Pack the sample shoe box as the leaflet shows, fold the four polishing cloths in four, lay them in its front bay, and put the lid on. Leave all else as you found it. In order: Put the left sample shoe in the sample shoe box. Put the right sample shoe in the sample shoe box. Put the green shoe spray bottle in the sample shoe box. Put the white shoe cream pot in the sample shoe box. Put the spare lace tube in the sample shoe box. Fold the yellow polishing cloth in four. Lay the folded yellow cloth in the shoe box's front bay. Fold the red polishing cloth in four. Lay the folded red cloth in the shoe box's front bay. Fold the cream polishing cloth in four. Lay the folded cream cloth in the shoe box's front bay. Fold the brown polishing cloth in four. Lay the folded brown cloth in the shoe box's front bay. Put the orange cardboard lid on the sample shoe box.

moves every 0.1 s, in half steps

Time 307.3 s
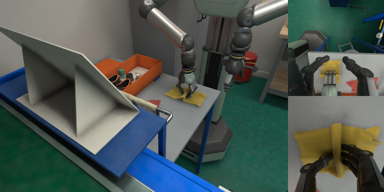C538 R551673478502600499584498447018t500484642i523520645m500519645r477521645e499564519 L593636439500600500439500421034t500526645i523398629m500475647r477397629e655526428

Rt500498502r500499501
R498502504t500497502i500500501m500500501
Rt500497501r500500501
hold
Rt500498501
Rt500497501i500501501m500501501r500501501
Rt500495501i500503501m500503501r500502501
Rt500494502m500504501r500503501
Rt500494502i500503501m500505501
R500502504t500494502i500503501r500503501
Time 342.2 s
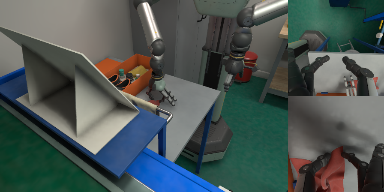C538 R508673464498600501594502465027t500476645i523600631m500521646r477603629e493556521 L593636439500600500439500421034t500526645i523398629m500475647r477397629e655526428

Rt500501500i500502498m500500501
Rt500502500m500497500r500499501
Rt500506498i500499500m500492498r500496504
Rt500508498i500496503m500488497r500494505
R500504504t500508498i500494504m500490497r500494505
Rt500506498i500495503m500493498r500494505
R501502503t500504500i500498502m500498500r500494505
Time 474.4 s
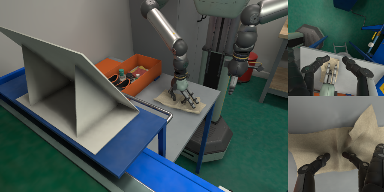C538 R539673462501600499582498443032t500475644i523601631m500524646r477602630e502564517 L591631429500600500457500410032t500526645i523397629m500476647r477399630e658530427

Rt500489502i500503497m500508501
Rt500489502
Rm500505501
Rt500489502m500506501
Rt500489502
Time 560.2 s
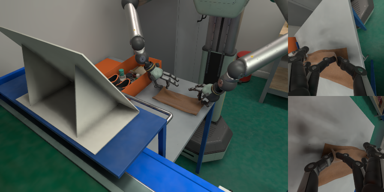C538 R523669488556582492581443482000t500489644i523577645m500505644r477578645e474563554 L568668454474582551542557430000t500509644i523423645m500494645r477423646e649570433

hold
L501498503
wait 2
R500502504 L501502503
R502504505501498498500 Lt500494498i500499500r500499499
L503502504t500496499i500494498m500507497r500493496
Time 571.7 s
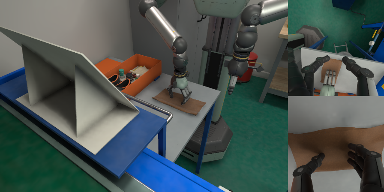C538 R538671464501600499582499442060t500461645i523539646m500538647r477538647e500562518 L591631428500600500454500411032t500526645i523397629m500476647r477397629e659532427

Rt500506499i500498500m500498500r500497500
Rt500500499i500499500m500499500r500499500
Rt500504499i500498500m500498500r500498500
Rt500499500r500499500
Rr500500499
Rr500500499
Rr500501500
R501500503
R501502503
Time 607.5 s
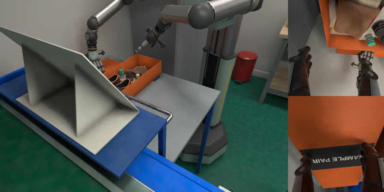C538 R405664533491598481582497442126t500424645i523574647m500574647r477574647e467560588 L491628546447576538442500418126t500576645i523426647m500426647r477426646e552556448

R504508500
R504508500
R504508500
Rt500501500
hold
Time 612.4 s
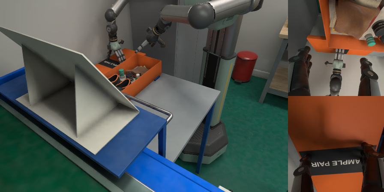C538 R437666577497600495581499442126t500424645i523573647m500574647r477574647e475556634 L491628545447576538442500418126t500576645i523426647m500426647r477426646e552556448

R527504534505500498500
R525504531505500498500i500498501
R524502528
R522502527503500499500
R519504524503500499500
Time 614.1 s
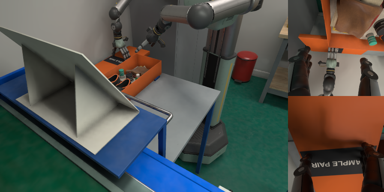C538 R444665588499600499581500442126t500425645i523573647m500573646r477574647e479556643 L491628547446575538442500418126t500576645i523426647m500426647r477426646e552556449

R504494502503500499500 L506500510
R503494499t500499499i500501500m500501500 L503498511502500501500
R503492499 L503498511503500504500
R503492499 L503498511
R502492501t500499500 L505498512
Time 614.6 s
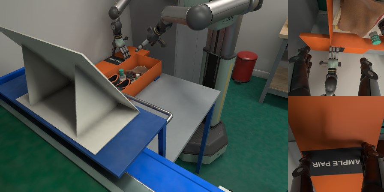C538 R444664588500600500581500442126t500425645i523574647m500575646r477574647e479555642 L492628550444573539442500419126t500576645i523426647m500426647r477426646e551558450

R502492501 L503498511501500503500
L503500511
R503494499 L504500509502500501500
R502494501 L504498509502500501500e496500507
R504494502501500498500 L506498510503500504500e497498505
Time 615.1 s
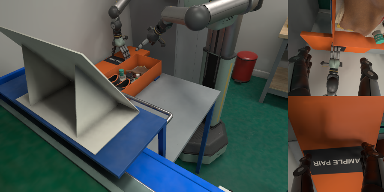C538 R444663588500600500581500442126t500424645i523574647m500575646r477574647e479555643 L492628553444572540442500419126t500576645i523426647m500426647r477426646e550558452

R504496502 L505498512e496502507
R502496501 L505498512501500503500
R502494501 L503498511501500503500
R502494501 L505500512
L503500511502500501500
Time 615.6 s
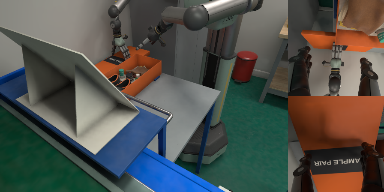C538 R444662589501600501581500442126t500424645i523574647m500575646r477574647e479554643 L492629557442570541442499419126t500576645i523426647m500426647r477426646e548559454

R502496501501500498500 L504498509503500504500
R503496504 L506498510
R503496504 L506500510
R503496504501500498500 L505502512502500501500
R503496504499500497500 L505500512501500503500
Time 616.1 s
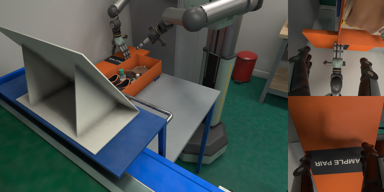C538 R444662590502600501581499442126t500424645i523574647m500575646r477574647e479554643 L493629560441569542442500419126t500576645i523426647m500426647r477426646e548561455

R503496504 L504500509501500503500
R503496504 L504500509
R504496502501500498500 L506500510503500504500
R503496504 L505500512
R503496504501500498500 L504502509
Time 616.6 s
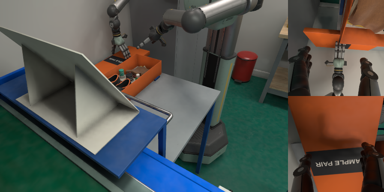C538 R444661591504600501581497442126t500424645i523574647m500575646r477574647e479554643 L493629563439567543442500419126t500576645i523426647m500426647r477426646e547563457

R503496504 L503502511502500501500
R503496504499500497500 L505502512
R502496505 L506500510501500503500
R502496505 L506500510
R502496505501500498500 L506502510503500504500
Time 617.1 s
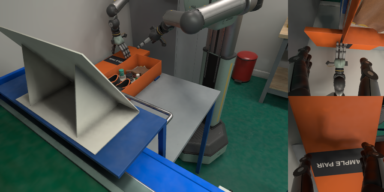C538 R444661592506600501581496442126t500424645i523574647m500575646r477574647e480554643 L494630566438566543442500419126t500576645i523426647m500426647r477426646e546565459

R502496505 L506502510
R503496504 L504502509
R504496505501500498500 L504502509501500503500
R503498506 L506502510
R502498505 L506502510501500503500
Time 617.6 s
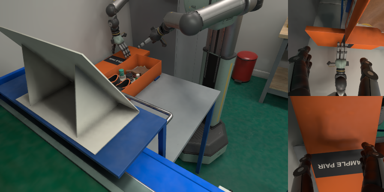C538 R444661594508600501581495442126t500424645i523574647m500575646r477574647e480554643 L494631568437564544442499419126t500576645i523426647m500426647r477426646e546567460

R503496506501500498500 L503502511
R503496506 L504504509502500501500
R502498505499500497500 L504504509504500502500
R502498505 L504502509503500504500
R502496505 L504502509
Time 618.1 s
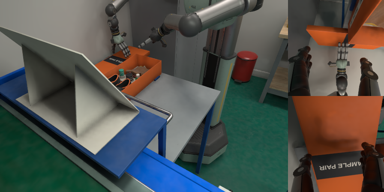C538 R444660595510600501581493442126t500424645i523574647m500575646r477574647e480554644 L495632571436562545442500419126t500576645i523426647m500426647r477426646e545569462

R503496508 L504504509501500503500
R503496508501500498500 L506504510
R503496506 L506502510501500503500
R503498506501500498500 L504502509503500504500
R503498506 L504504509
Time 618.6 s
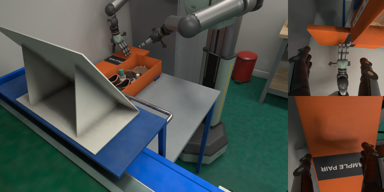C538 R444660597511599502581492442126t500424645i523574647m500575646r477574647e480554644 L495634574435560546442499418126t500576645i523426647m500426647r477426646e545571464

R503498506499500497500 L504506509502500501500
R503496508 L504504509502500501500
R503498508501502498500 L504504509503500504500
R503498506 L504504509
R503498506501500498500 L505504507501500503500
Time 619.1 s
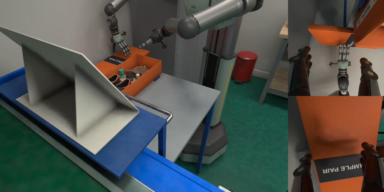C538 R444660599513599502580491441126t500424645i523574647m500575646r477574647e481554645 L496635577434558547442500418126t500576645i523426647m500426647r477426646e544573466

R503496508 L505504507501500503500
R503496508499500497500 L504506509
R503498508499500497500 L504506509502500501500
R503498508 L505506507504500502500
R503498506501500498500 L503506506
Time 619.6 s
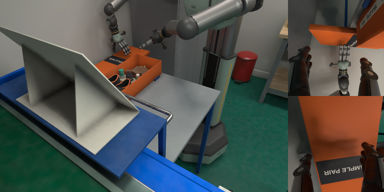C538 R444660602515599501580489442126t500424645i523574647m500575646r477574647e481554645 L496637579433557548442500418126t500576645i523426647m500426647r477426646e544574467

R503498506 L503506506
R504498509499500497500 L505506507502500501500
R503498511500500496500 L505506507
R504498509 L504506509501500503500
R503498506 L503508506
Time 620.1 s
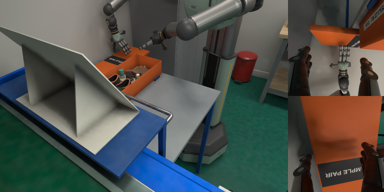C538 R444660604518598501580487441126t500424645i523574647m500575646r477574647e481554645 L496639581432555548442500418126t500576645i523426647m500426647r477426646e544576469

R503498506501500498500 L503508506502500501500
R503498506 L503508506
R503498508499500497500 L503508506502500501500
R503498511 L504508505e495496509
R504498509 L506508505502500501500e495496509
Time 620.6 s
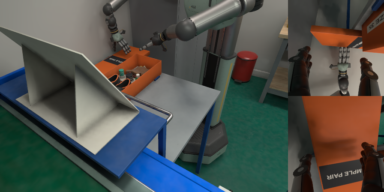C538 R444660606520598501580485441126t500424645i523574647m500575646r477574647e481555646 L496642583432554549442501418126t500576645i523426647m500426647r477426646e543577471

R505498507501502498500 L503506506504500502500e498504508
R503498506 L503508506
R503498506499500497500 L504508505
R505498507 L504508505
R504498509501500498500 L503508504501500503500
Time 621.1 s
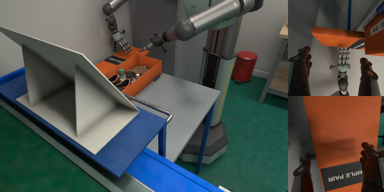C538 R444660608522598501579483441126t500424645i523574647m500575646r477574647e482555646 L497645585432553550442502418126t500576645i523426647m500426647r477426646e543578473

R503498506501500498500 L503508504e504516505
R503498504 L503508504502500501500e506518501
R503498504499500497500 L503508504e505516503
R503498506 L503510504502500501500e503516506
R503498506 L503510504e503512504
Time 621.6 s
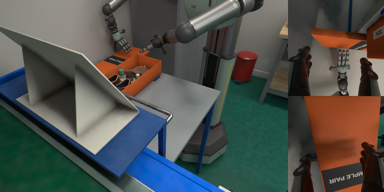C538 R445661610524597501579481441126t500424645i523574647m500575646r477574647e481555646 L497648586431552550442503418126t500576645i523426647m500426647r477426646e544582474

R503498506501500498500 L503508504503500504500e504512502
R504498505 L503508504e504514505
R505498503 L503510504e504514505
R504498502499502497500 L501508503e505514503
R504500502 L502510501e506516501
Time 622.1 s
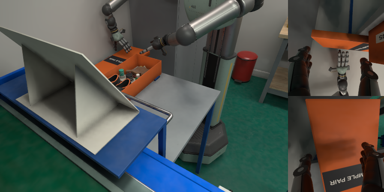C538 R445661612525597501578480441126t500424645i523574647m500575646r477574647e481555646 L496650587430550551442503419126t500576645i523426647m500426647r477426646e545585475

L500510500e506514501
R504500502 L500508500e504512502
L500508500502500501500e504510502
R504498502501500498500 L501510503e505514503
R504498500 L501510503e507516504
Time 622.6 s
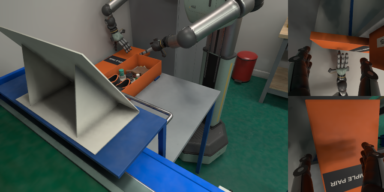C538 R445661612526596501577479440126t500424645i523574647m500575646r477574647e481555645 L496654588430550551442503419126t500576645i523426647m500426647r477426646e546589476

R504500500 L502510501e505512503
R504500502 L500508500e505512503
R504502502 L500508500e507516504
R504502500499500497500 L500508500e507516504
R504502500 L502510501e505512503
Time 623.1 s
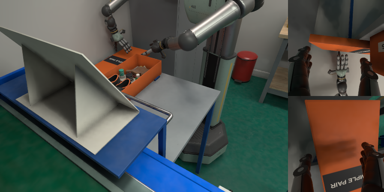C538 R445662612528596501577478440126t500424645i523574647m500575646r477574647e480555645 L495656588430550551442503419126t500576645i523426647m500426647r477426646e548592476

L502510501e504512505
R504500500 L500510500e506514505
R504500500 L500510500e507514504
R504502500 L502510501e506514505
L502508501e506514505
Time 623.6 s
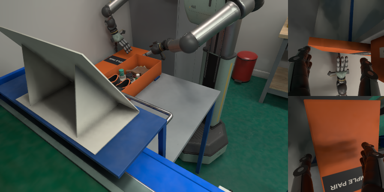C538 R446663613528596501577478440126t500424645i523574647m500575646r477574647e480556645 L495660589430550552442503419126t500576645i523426647m500426647r477426646e550596477

R502502501 L499508502e504510505
R502502501501500498500 L499508502e506512505
R504502500 L502510501e507514504
R505502498 L500510500e507512504
R504502500498500499500 L500510500e506512505
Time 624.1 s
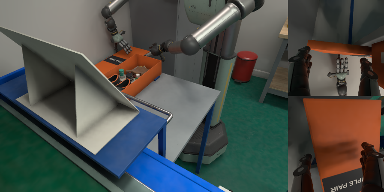C538 R446664613529596501577477440126t500424645i523574647m500575646r477574647e480556644 L494663589430550552442503419126t500576645i523426647m500426647r477426646e551599478

R503500499 L501508503e506512505
R503502499 L501508503e506512505
R503502499 L500508500e506510505
R504502500 L498510499e506512505
R504502500 L500510500e506514505
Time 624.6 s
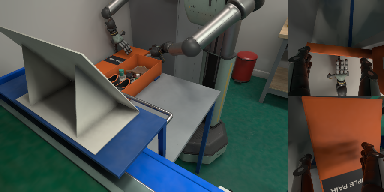C538 R446665613530596500577476441126t500424645i523574647m500575646r477574647e480557643 L493666589430550552442503419126t500576645i523426647m500426647r477426646e553602479

R502502501 L499508502e508514506
R502502501 L497508501e508512506
R503504499 L500510500e508512506
R503504499 L500508500e508514506
R503502499 L497508501e508512506
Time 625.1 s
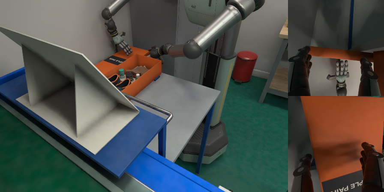C538 R446667613530596500577476440126t500424645i523574647m500575646r477574647e479557643 L492669590430550552442503419126t500576645i523426647m500426647r477426646e556606480

R504502500 L497510501
R504502500 L499508502
R504504500 L499508502
L500506500
R503500499
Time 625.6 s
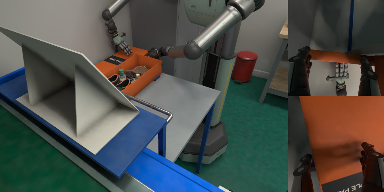C538 R446668613530596500577476440126t500424645i523574647m500575646r477574647e479558642 L491671590431550552442503419126t500576645i523426647m500426647r477426646e556607481

hold
hold
R504496497 L499498502
R506496497 L496498503
R506498497 L495498504
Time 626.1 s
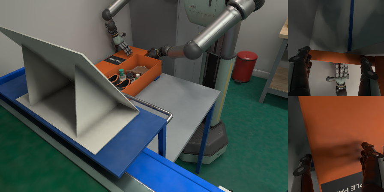C538 R446668612530596500577476441126t500424645i523574647m500575646r477574647e479558642 L490671591430550552442503419126t500576645i523426647m500426647r477426646e556607482

R506498497 L497498505
R506496497 L497498505
R508496497 L495498504e507512508
R508496497 L495498504e512518506
L496498503e511514506
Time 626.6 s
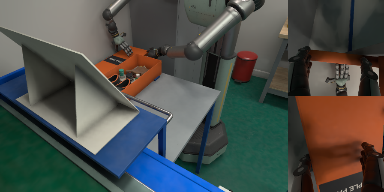C538 R447668612529596500577476440126t500424645i523574647m500575646r477574647e480558643 L488671592431550552442503419126t500576645i523426647m500426647r477426646e558609483

R506498497
R506498497 L499498502
L498498504
R505498498 L498498504
R505498498t500502501 L496498503
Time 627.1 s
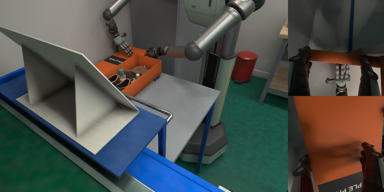C538 R448668611529596500577477440126t500422644i523574647m500575646r477574647e480558643 L488671593431550552442503419126t500576645i523426647m500426646r477426646e558610484

R506498497
hold
Rt500504502
Rt500505502 Lm500501501
Rt500506503
hold
Rt500507503 Lt500500499
hold
Rt500508503 Lm500502500
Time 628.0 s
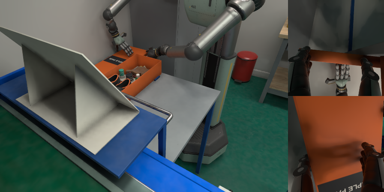C538 R448668611529596500577477440126t500423644i523574647m500575646r477574647e480558643 L487672593431550552442503419126t500576644i523426647m500425647r477426646e558610484

hold
Rt500507503
Rt500507503 Lt500499501
L496496503
R509498496 L495496504
L495496504t500498501
R511498497t500508503 L493496505
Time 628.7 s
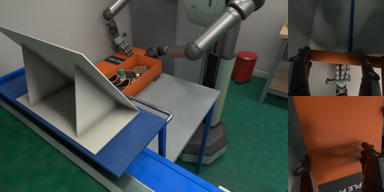C538 R448668611529596500577477440126t500423644i523574647m500575646r477574647e480557643 L487672593431550552442503419126t500577644i523426647m500426646r477426646e558610484

R511498497
R510498494t500510504
Lt500498501
Rt500511505 Lt500497502
R509496496t500512505
R509494496 L495492504m500503502
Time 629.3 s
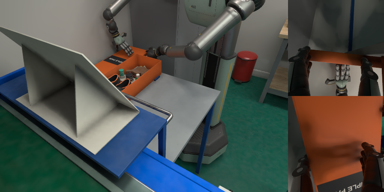C538 R448668611529596500577477440126t500422644i523574647m500575646r477574647e480557643 L487672593431550551442503418126t500576645i523426647m500425646r477426646e558610485

R511490497t500513506 L495488504
R511488497t500514506 L494484503
R512484495 L494480503
R512480495t500515506 L495476504
R510478494t500515506 L495474506t500498500m500504501
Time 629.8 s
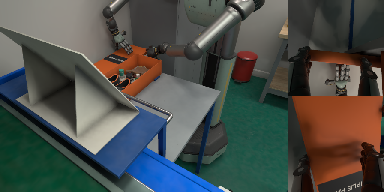C538 R448664611529596500577477440126t500422644i523574647m500575646r477574647e481556645 L487668593431551551442504418126t500576645i523426647m500425647r477426646e558609483

R511480497t500516506 L493474505
R511482497 L493474505
R511482497t500516506 L494476503m500504501
R512484495t500516506 L494480503
R512488495t500516506 L494484503m500505502
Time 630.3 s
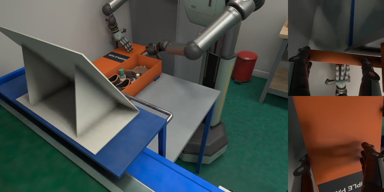C538 R448660611529596500577477440126t500423644i523574647m500575646r477574647e482555646 L487664593431551551442504418126t500576644i523426647m500425646r477426646e557608482

Rt500517506
hold
Lt500496502m500505502
hold
R512498495
Rt500517505 Lm500506502
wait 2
R512494495e494490495 L493490505
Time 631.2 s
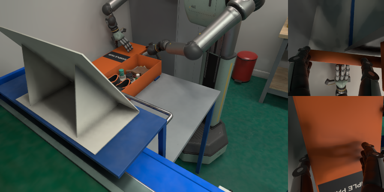C538 R448659611529596501577477440126t500425645i523574647m500575646r477574647e482555646 L487663593431551551442504418126t500576645i523426647m500425646r477426646e557608482

R512484495e493480492 L493478505m500506503e494480508
R510468494t500516506e495468493 L493462505t500495502e494464508
R512454495e496460495 L494450503e494456508
R512444495e499458497 L494442503e493454505
R512450495e497462496 L494446503e495456506
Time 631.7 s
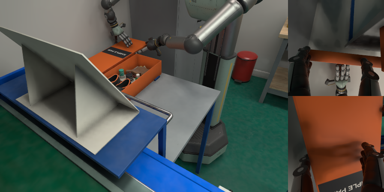C538 R448648611529596500577477440126t500424645i523574647m500575646r477574647e482546647 L487652593430551551442504418126t500576645i523426647m500425647r477426646e556599481

R512458495e497462494 L493452505m500507502e495456509
R511458497e497460494 L493454505e495456509
R511458497e497460494 L493454505e495456509
R513458496e497460494 L493452505e495456509
R513460496e497460494 L494454503e495456509
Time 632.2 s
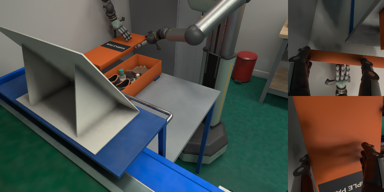C538 R448637611529596500577477440126t500424645i523574647m500575646r477574647e482534647 L487641593431551551443504418126t500576645i523426647m500425646r477426646e556588481

R513470496t500517506e494464490 L495464504e496460512
R513486496e494480490 Lt500494503e496476512
L493492505m500508503
hold
hold
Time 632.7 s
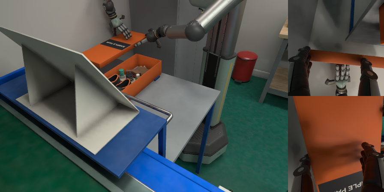C538 R448634611529596501577477440126t500424645i523574647m500575646r477574647e481529646 L487638593431551551442504418126t500576645i523426647m500425646r477426646e556583482

hold
R515496492 L496492503t500494502
R518496491 L497492501
R520498488 L501492498
R524498485 L505492496
